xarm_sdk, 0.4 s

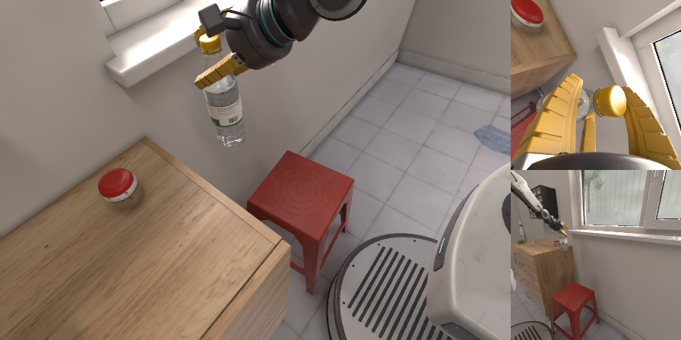R 613 135 974, 80 20 -56, 59 -19 78, 60. Camera 273 382 1211, 44 -41 -80, -75 -65 -9
arm.set_servo_cartesian([613.3, 135.5, 974.0, 125.6, -15.4, 92.9])
arm.set_gripper_position(508)

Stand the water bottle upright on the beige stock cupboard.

arm.set_servo_cartesian([601.8, 225.1, 1005.4, 125.1, -15.7, 101.6])
arm.set_gripper_position(187)
